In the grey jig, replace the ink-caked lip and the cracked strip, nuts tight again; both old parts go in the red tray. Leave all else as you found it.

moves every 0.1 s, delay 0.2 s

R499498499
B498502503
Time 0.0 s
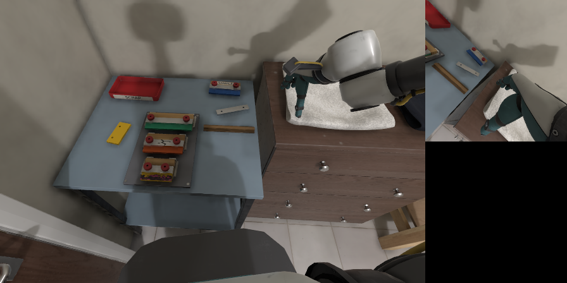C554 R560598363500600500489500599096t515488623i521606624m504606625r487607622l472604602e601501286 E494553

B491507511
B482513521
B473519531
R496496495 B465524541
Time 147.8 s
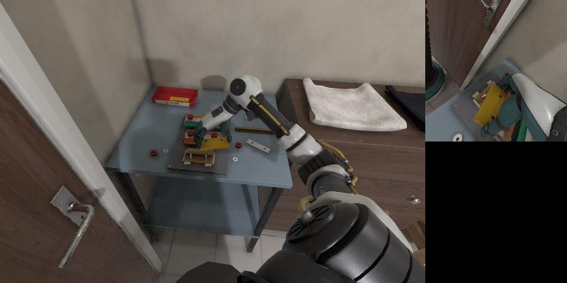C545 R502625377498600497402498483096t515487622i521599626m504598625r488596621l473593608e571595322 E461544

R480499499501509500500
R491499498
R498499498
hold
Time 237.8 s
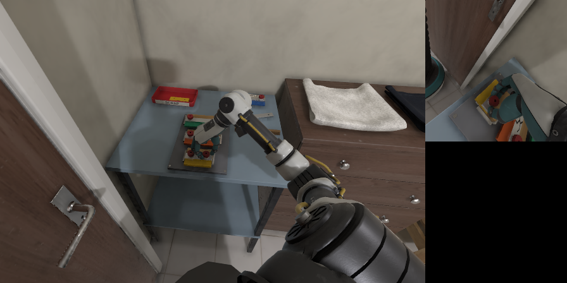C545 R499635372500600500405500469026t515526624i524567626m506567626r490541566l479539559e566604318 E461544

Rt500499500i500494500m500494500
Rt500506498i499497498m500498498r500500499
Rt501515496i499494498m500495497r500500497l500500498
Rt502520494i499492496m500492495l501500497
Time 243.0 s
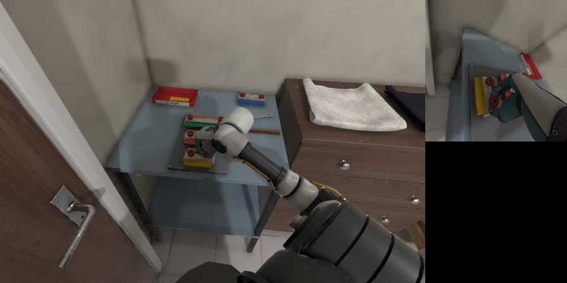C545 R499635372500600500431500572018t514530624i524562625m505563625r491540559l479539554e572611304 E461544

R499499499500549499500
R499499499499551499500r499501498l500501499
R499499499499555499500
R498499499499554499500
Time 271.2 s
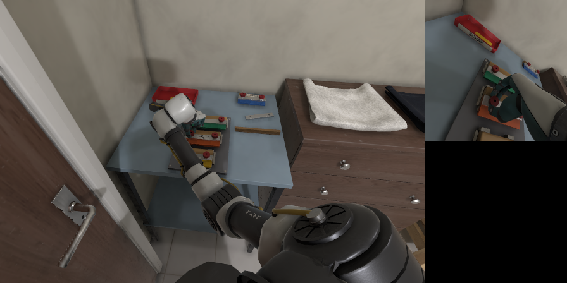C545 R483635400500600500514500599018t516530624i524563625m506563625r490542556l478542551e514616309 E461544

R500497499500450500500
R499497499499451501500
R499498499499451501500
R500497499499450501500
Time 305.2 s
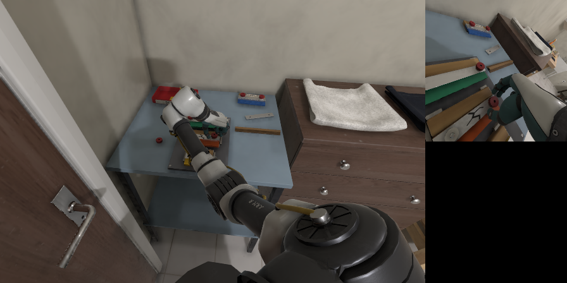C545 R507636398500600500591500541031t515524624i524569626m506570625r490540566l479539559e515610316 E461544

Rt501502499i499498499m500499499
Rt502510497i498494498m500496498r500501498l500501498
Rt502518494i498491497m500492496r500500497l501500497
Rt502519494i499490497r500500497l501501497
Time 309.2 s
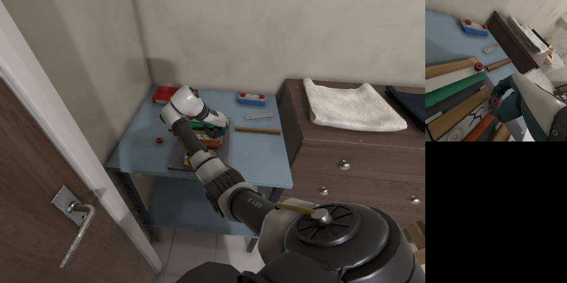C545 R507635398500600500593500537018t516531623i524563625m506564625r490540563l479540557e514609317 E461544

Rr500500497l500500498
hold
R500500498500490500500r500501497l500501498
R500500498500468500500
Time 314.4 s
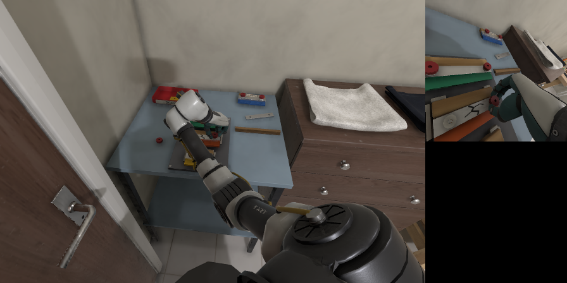C545 R507636398500600500573500568018t516531624i524564625m506564624r490540558l479540553e519614313 E461544

R500498499500444500500
R500498500500445501500t500518494i499491497r499501499l500501499
R499498500500446501500
R499498499500447501500
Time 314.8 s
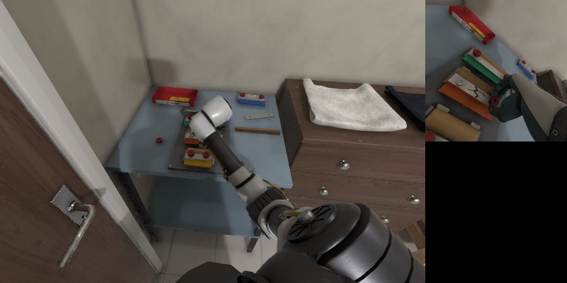C545 R507636398501600500499500600018t516531624i524564625m506564624r490541557l478541552e541619309 E461544

R499498499500450501500r500502499
R499498500500451501500
R499498500499453501500
R499498500499454501500
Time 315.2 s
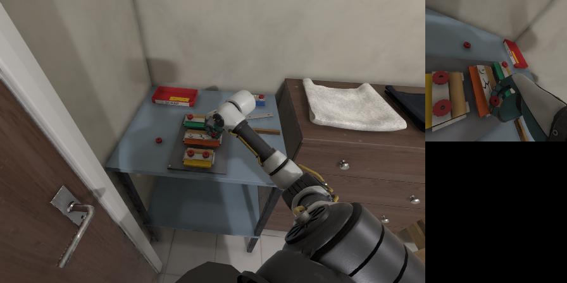C545 R506636398501600500430501571018t515531624i524563625m506564624r490543556l478542551e563609314 E461544

R499498500500455500500
R499498499500454500500
R499498499500454501500
R499498499500457501500
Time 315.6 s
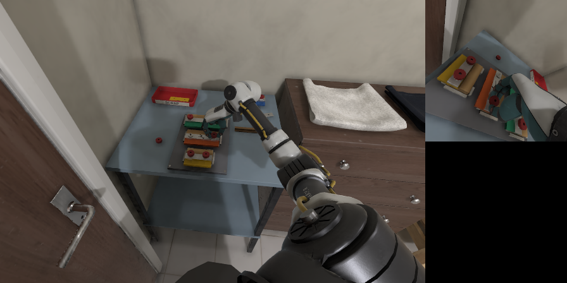C545 R507636398501600500401501511018t515531624i524563625m506564624r490543556l478542551e560601323 E461544

R499498499500460500500t501515495i498493498m500494498
R498498498500471499500t500506498i499497499m500498499
R498498497500486499500t499499500i500501500m500501500
R499498498500507499500t499498500i501502500m500503500
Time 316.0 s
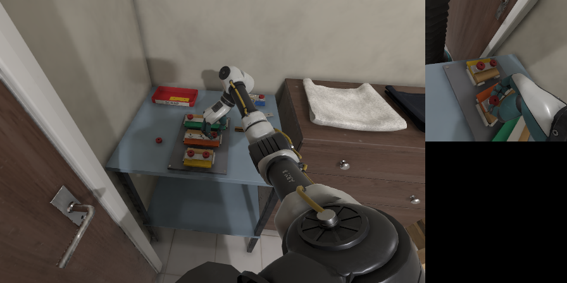C545 R507635398499600500412499452018t516531624i524564625m506564624r490543556l478542551e541592334 E461544

R500498498500526499500t499497500i501505500m500505500
R501499498500536499500t499494500i500507500m500505501r500498504l500499503
R501499498500542500500t499493500m500505501r500499503
R500498498500545500500t500496500r500498507l501498506
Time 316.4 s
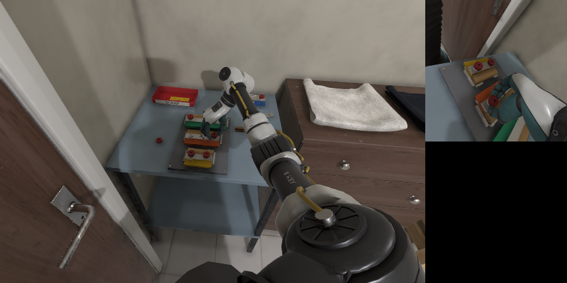C545 R507635398500600500405501468026t515527624i525567625m506567624r490543556l478542551e543593333 E461544

R500498497500546501500r500499504
R499498498500546501500m501501500r500500504l500500503
R499498498500545500500r500500502l500500502
R499498499500546500500r500500502
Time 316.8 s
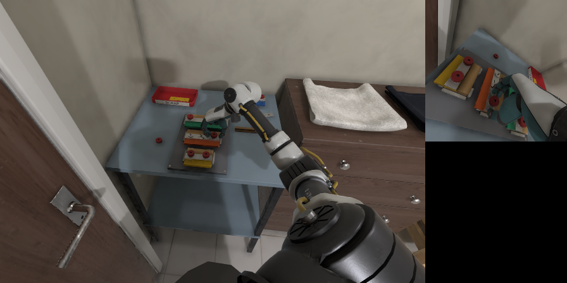C545 R507635398500600500406501534035t515522624i524572625m506571625r490541563l479539557e561601322 E461544

R499499499501548500500
R499499499501550500500r500499501l501500501
R499499499500552500500r500499501
R499499499500554500500
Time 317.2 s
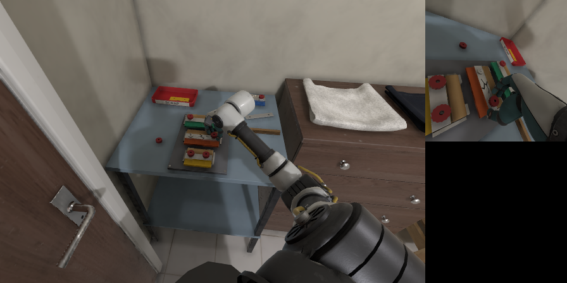C545 R506635398500600500449500586035t515521624i524572625m507572625r490541565l478539559e562609314 E461544

R499499499499557499500r500500501
R499499499499557499500
R499499499499556499500
R500499498499557499500t500511500i500490500m500489500
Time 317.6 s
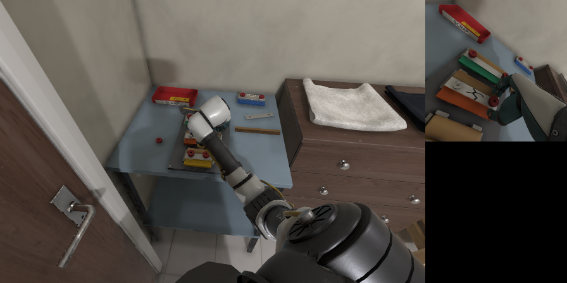C545 R507635398499600500527500596035t515521624i524572625m507572625r490540566l479539559e539619309 E461544

R500499498499557499500
R499498498499544499500t500505500i500495500m500496500
R499497498499522499500t501504499i499501500m499501499r500500499
Rt502511496i499499499m499496497r500500497l500500498
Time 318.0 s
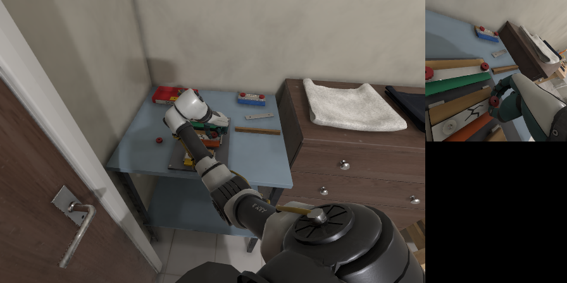C545 R507636398499600501588500547021t514528625i524564625m507564626r490540566l479539559e518613314 E461544

Rt503517494i498494498m499493497
Rr500500497l501500497
Rt502516495i499491497m500491497r500500497
Rt501513497i499492498m500493498r500500497l501501498
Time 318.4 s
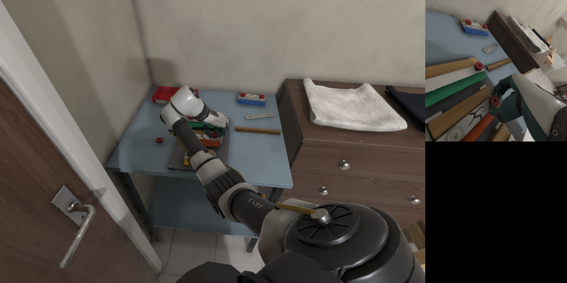C545 R507635398500600500593500537019t515531623i523565625m506564624r490540563l479539557e514609317 E461544

R500497499t501510498i499494499m500494499r500500497l500500498
Rr500500497l500500498
Rt501511497m500495498l500500498
Rr500501498l500501498
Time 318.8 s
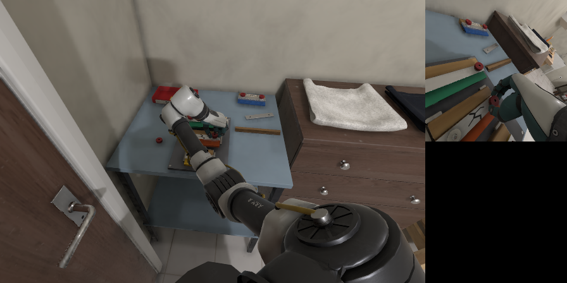C545 R507635398500600500593500537019t515530624i523564625m506564625r490540560l479540555e514609317 E461544

hold
R500497499500497500500
R500497499500477500500i500495498r499501499l500501499
R500498499500456500500
R500498498501446500500
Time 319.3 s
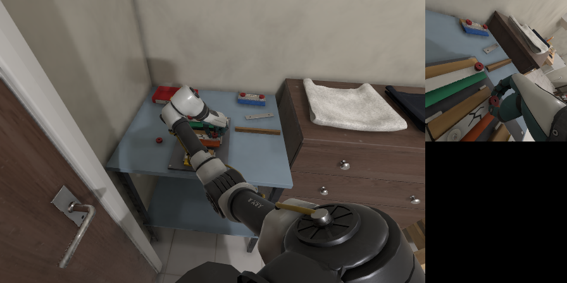C545 R507635398500600500592500538019t515530624i523564625m506564625r490541558l479541552e514609317 E461544

R500497499501444500500t500511497r500501499
R500497499500443500500t500513496i499494499m500494498l500500499
R500497499500444500500t500515495i499493498r500501499
R500497499500445501500t500517494i499492498m500493497
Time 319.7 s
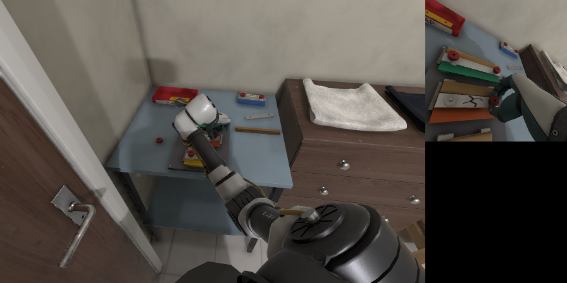C545 R507635398500600500543500590019t516530624i524564625m506563625r490542557l478542552e530618310 E461544

R500498499500446501500
R500498499500448501500t500518494i499491498m500491497
R499497499500450501500
R499497500499453501500
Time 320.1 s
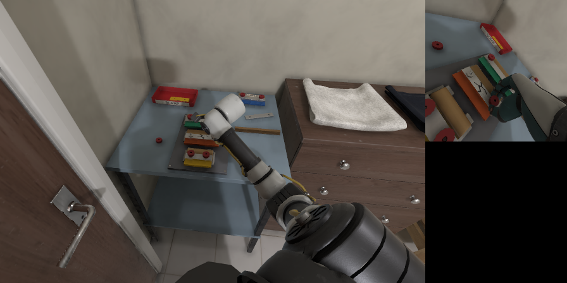C545 R507635398501600500463500593018t516531624i524564625m506563624r490543556l478542551e556614312 E461544

R500497500499455501500
R500498499500455500500
R500498499500454500500
R500498499500453500500
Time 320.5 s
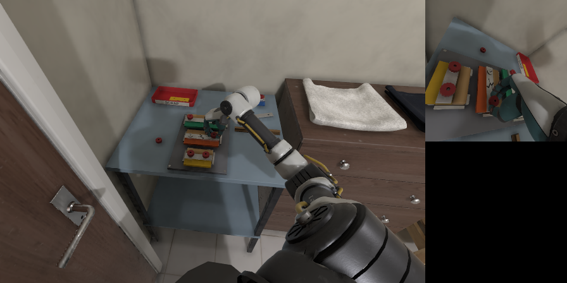C545 R506635398500600500411500547017t515531624i524563625m506563625r490543556l478542551e564603319 E461544

R499497499500454500500
R499497499500457500500
R499497498500462500500t500513497i498494498m500494498
R499497497500476500500t500504499i499498499m500498499
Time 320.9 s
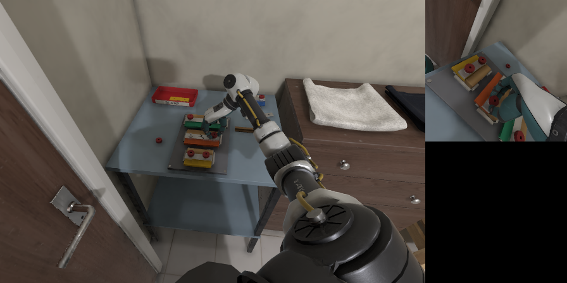C545 R507635398500600500402500481017t515531624i524563625m506563625r490543556l478542551e549597330 E461544

R500497497501493499500t500499500i500501500m500501500
R501499499501515499500t499498499i501504500m500504500
R502499499501531499500t499496499i501506500m500506500
R501498498500539500500t499493500i500508500m500508500r500498503l500499501
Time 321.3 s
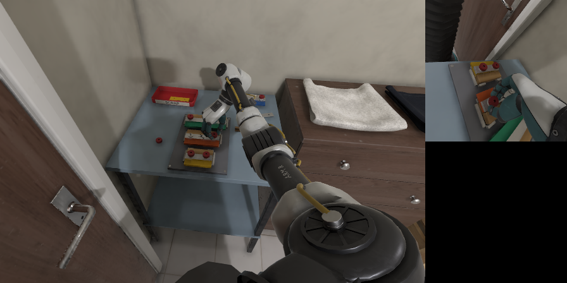C545 R507635398499600500415499447020t516528624i524564625m506563625r490543556l478542551e537589335 E461544

R500498498500543500500t500495500i499505500r500498506l501498505
R500499498500546500500r500499505l501499504
R499498498500546501500t500499500l500499503
R499498498501545501500r500500502l500499504
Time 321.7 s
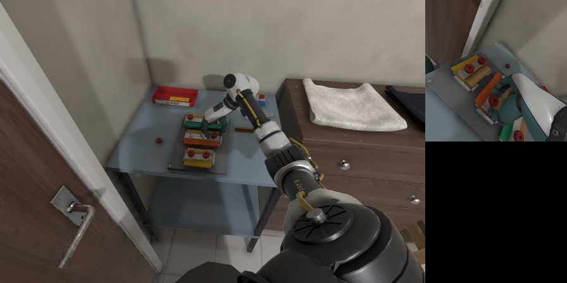C545 R507635398501600500400501498034t515522624i524572625m506571625r490541559l478540553e554599327 E461544

R499499498500546500500r500500502
R499499498500547500500r500500502l501500503
R499498499500549500500r500500502
R499499500500551500500r500500502
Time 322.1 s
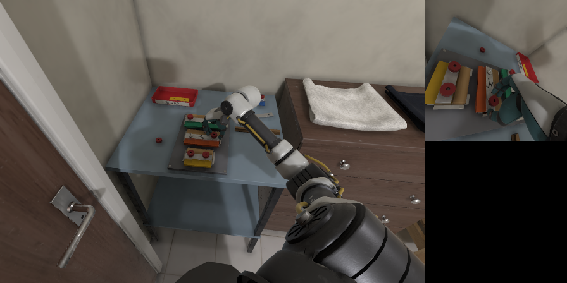C545 R507635398500600500421500561036t515521624i524572625m506572625r490541563l478539558e565605317 E461544

R499499500500553500500l500500501
R499499499500555499500r500499501
R499499498499556499500
R499499498499557499500r500500501
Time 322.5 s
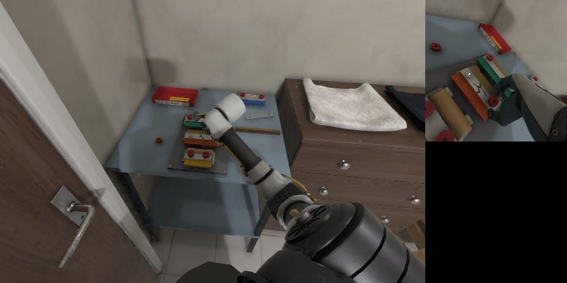C545 R506635398499600500484500599036t515521624i524572625m506572625r490541565l479539559e550616310 E461544

R499499499499557499500t500504500i500496500m500496500
R499499499499556499500t500511500i500489500m500489500
R499499498499554499500i500489500m500489500
R499498497499536499500t500501500i500499500m501500500
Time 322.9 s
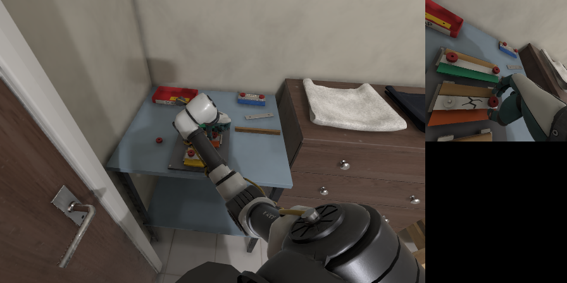C545 R507635398499600501562500578034t515522624i524571625m506571625r490540566l478539560e525617311 E461544

R500497498499514499500t502505498i499501499m500501498r500500498l501500498
Rt503513496i499497498m500496497r500500497l501500497
R500498498t502514496i499495498r500500497
Rt502513496r500500497l501500497
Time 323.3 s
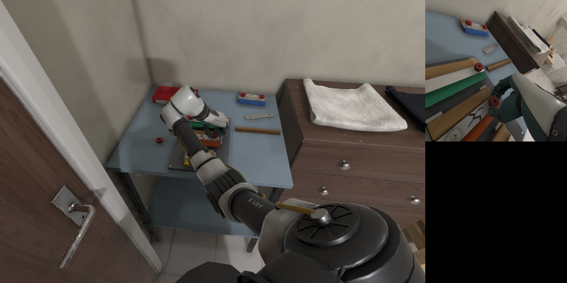C545 R507635398500600500593500536022t514528624i524565625m506565625r490540566l479539559e514609317 E461544

Rt502515496i499492498m500493498r500500497
R500498499500495500500r500500497l501500498
R500498499500474500500r500500497l500500498
R500498499500454500500l500500498
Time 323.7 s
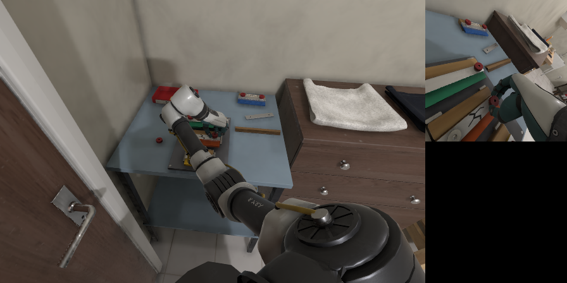C545 R507635398500600500593500536019t514530623i523564624m506564624r490540562l479539556e514609317 E461544

R500498498500445500500t502516495m499493498r500501497l500500498
R500498499500444500500t501517495i499492498l500501498
R500498499500443500500t501518495i499491498m500492498
R500498499500443501500r499501499l500501499
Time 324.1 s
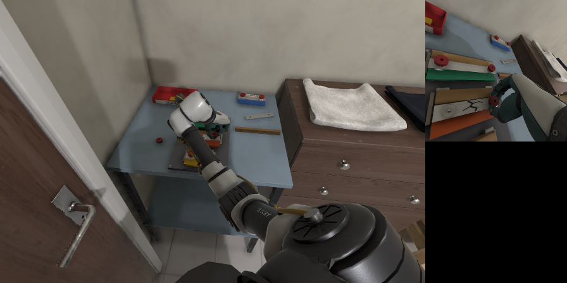C545 R507635398500600500560500580018t515530624i524563625m506563624r490540559l479539553e525617311 E461544

R499498499500445501500
R499499499500447501500
R499499499500448501500t500518494r500501499l500501499
R499499499499450501500
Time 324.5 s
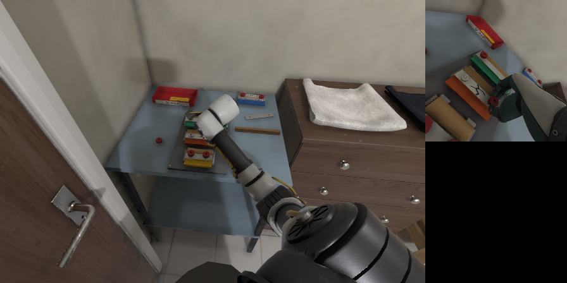C545 R507635398501600500481500598018t515530624i524563625m506563625r490541557l479540552e550616311 E461544

R500498499499452501500
R500498499500454501500
R500499499500455500500
R500499500500455500500
